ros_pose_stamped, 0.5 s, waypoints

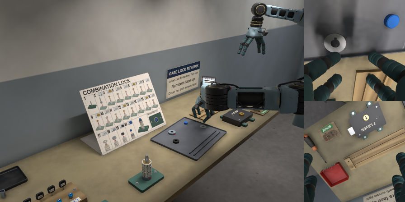R 471 -199 379, 0 0 -100, 44 90 0, 112, tips 19 -66 131, 19 66 131, -19 66 131, -19 -66 131. L 550 95 49, 17 -18 -97, 98 11 16, 37, tips 19 26 131, 19 -27 131, -19 -26 131, -19 26 131. Base. Camera -143 1153 660, 66 -64 -39, -69 -72 2
right_pose: {position: {x: 0.4712, y: -0.1991, z: 0.3785}, orientation: {x: -0.229, y: -0.974, z: 0.001, w: 0.001}}
right_gripper: {position: 0.1117}
right_thumb: {thumb_x: 0.0186, thumb_y: -0.0659, thumb_z: 0.1312}
right_index: {index_x: 0.0186, index_y: 0.0657, index_z: 0.1312}
right_middle: {middle_x: -0.0186, middle_y: 0.0657, middle_z: 0.1312}
right_ring: {ring_x: -0.0186, ring_y: -0.0657, ring_z: 0.1312}
left_pose: {position: {x: 0.5501, y: 0.0952, z: 0.0489}, orientation: {x: 0.666, y: 0.735, z: -0.007, w: 0.124}}
left_gripper: {position: 0.0367}
left_thumb: {thumb_x: 0.0190, thumb_y: 0.0264, thumb_z: 0.1309}
left_index: {index_x: 0.0186, index_y: -0.0265, index_z: 0.1308}
left_middle: {middle_x: -0.0186, middle_y: -0.0264, middle_z: 0.1312}
left_ring: {ring_x: -0.0186, ring_y: 0.0257, ring_z: 0.1307}
base: {forward: 0.0000, left: 0.0000, turn_left: 0.000}

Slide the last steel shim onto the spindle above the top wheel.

right_pose: {position: {x: 0.4712, y: -0.1989, z: 0.3785}, orientation: {x: -0.229, y: -0.974, z: 0.001, w: 0.001}}
left_pose: {position: {x: 0.5473, y: 0.1025, z: 0.0269}, orientation: {x: 0.666, y: 0.735, z: -0.007, w: 0.124}}
left_gripper: {position: 0.0369}
left_thumb: {thumb_x: 0.0185, thumb_y: 0.0266, thumb_z: 0.1307}
left_middle: {middle_x: -0.0186, middle_y: -0.0269, middle_z: 0.1307}
left_ring: {ring_x: -0.0186, ring_y: 0.0263, ring_z: 0.1306}
